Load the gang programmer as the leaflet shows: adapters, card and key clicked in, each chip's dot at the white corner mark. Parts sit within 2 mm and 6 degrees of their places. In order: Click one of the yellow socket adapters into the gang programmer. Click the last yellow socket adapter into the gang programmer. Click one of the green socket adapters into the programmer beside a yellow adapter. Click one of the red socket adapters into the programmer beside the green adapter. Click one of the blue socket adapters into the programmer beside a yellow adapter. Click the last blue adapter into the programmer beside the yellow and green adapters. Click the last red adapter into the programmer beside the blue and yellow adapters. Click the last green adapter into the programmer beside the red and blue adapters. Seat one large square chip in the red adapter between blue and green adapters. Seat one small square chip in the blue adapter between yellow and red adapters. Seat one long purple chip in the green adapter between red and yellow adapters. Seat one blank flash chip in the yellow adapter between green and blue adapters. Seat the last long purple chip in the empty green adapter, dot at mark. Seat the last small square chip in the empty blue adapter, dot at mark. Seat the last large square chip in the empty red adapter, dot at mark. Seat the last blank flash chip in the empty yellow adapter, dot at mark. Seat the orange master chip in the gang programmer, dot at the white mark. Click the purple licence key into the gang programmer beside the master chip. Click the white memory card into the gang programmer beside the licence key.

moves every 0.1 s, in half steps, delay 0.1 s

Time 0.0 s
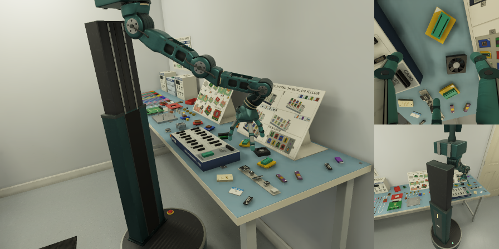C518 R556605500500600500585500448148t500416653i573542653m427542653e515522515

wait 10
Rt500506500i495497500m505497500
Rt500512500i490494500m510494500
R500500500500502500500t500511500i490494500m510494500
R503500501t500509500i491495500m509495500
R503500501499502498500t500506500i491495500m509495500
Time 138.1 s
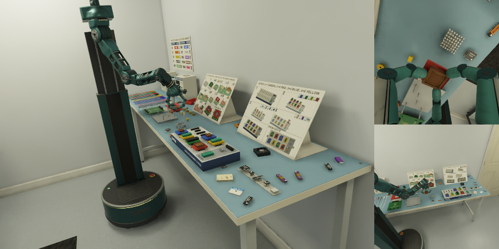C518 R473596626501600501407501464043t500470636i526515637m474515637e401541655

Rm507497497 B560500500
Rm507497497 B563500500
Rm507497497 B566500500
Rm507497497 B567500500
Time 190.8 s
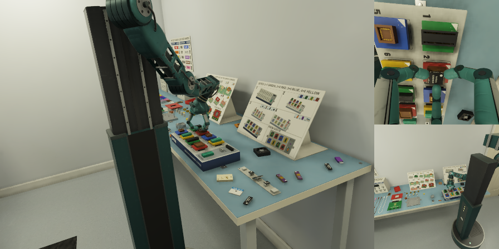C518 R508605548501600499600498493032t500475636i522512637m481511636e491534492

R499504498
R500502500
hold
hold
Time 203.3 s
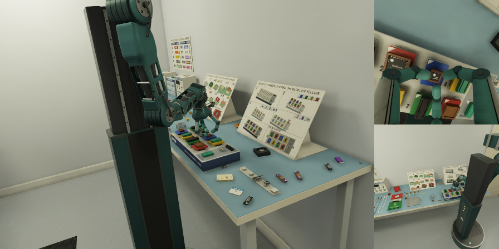C518 R515604530524597499522493403028t500477637i519511637m481511636e471553457

R558472471499520504500
R585480451500530506500
R604488434501536508500
R607496423501538508500
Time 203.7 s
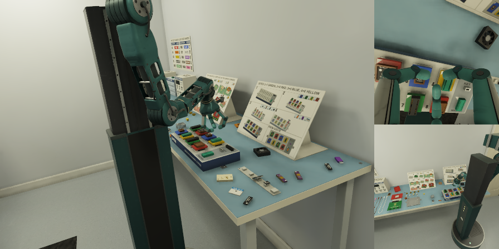C518 R527599523521598496509494401028t500477637i519511637m481511636e474553458

R601500414501538508500
R594502406502538506500
R586504400504536505500
R580506396504536505500
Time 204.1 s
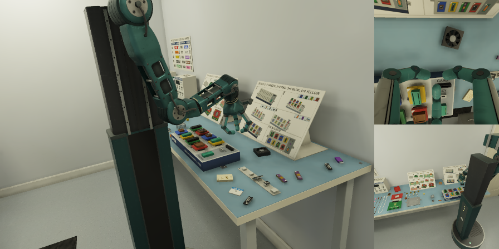C518 R549598504512599493480496402028t500477637i519511637m481511636e483551457

R573510392504536505500
R566512386504536505500
R559516382504536505500
R547520380504536505500
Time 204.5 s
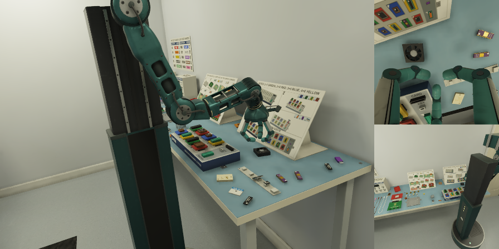C518 R565600480506600495454498411028t500477637i519511637m481511636e490550451

R538524377506534504500
R529534382505532502500
R520544393503530501500
R507552421503522501500
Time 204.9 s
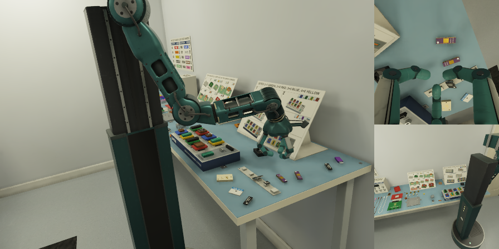C518 R574606453501600499432500427028t500477637i519511637m481511636e495548443

R498552452500514500500
R497542478
R498526494
R500512500
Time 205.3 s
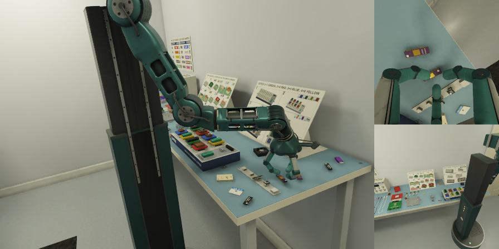C518 R574617440500600500424500435028t500477637i519511637m481511636e496547439

R501504502500500500500
hold
hold
hold
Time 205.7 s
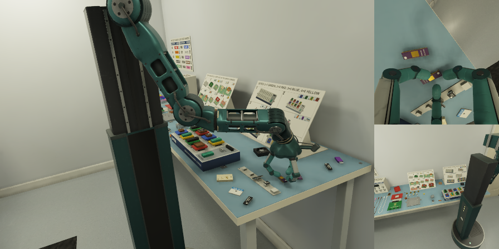C518 R574619440500600500424500435028t500477637i519511637m481511636e497547439

R498508501
R498516501
R498520501
R498518501
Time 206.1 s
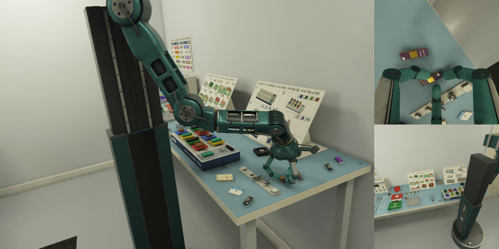C518 R574621441500600500424500435028t500477637i519511637m481511636e497547439

R500510500
R500504500
hold
Rt500504500i497499500m502499500
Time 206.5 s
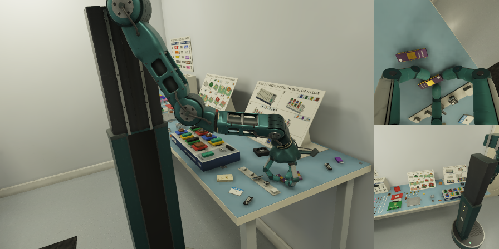C518 R574623441500600500424500435028t500477637i519511637m481511636e497547439

Rt500506500i496497500m504498500
hold
Rt500504500i496497500m504498500
Rt500504500i496497500m504498500
Rt500499500i499499500m501500500
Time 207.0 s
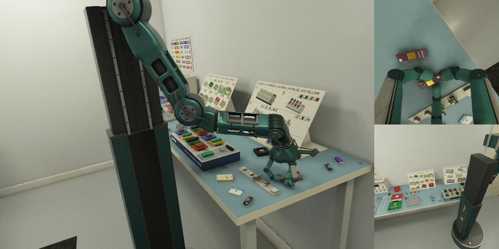C518 R574623441500600500424500435018t500483637i515509637m484509636e497547439

Rt500501498i498499498m503498498
hold
Rt500503498i498499498m504498498
Ri498499499
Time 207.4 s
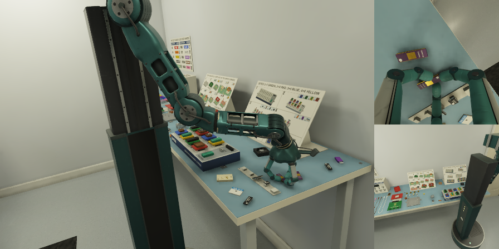C518 R574623441500600500424500435017t500483636i513508636m485509637e497547439

Rt500503499
Ri499499500
hold
R500498500
R500490500
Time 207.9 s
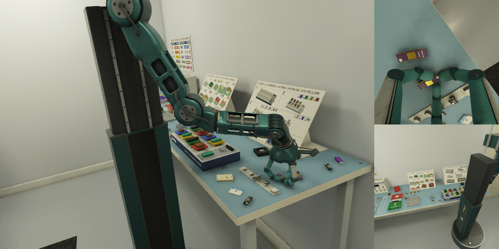C518 R574623441500600500424500435016t500483637i513508636m485509637e497547439

R500478500
R501456504500498500500
R501434515500494500500m503497497
R492430551501480502500m503497497
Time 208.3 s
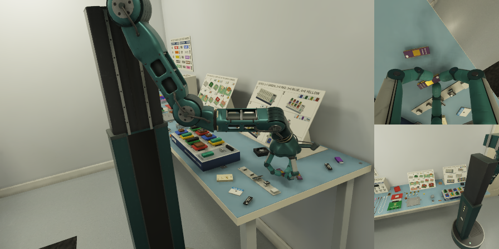C518 R574616441501600500425500434016t500483637i513508636m485509637e496547439

R481438591501464502500m503497497
R469452612499454503500m503497497
R458466618499450503500i500499500m503496497
R447476616501450502500m503496497
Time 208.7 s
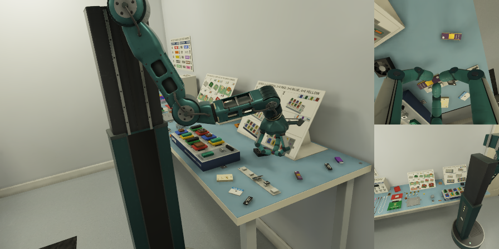C518 R569603461500600499446499416016t500483637i513508636m485509636e494548444

R438482613501448504500m503496498
R432486608501446502500m503497498
R424488605501446502500m503497498
R416492599501446502500t500503498m503497498
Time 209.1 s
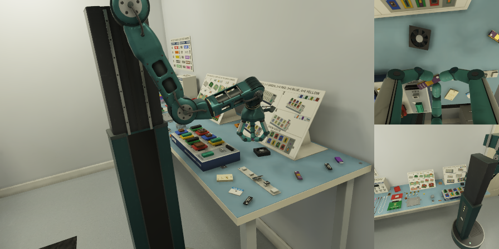C518 R555599486499600498483498401016t500483637i513508636m485509637e491549451

R409494593501444502500m503497498
R402496585501442502500m503497498
R398498578503442501500m503497497
R393500571503442501500m503497497
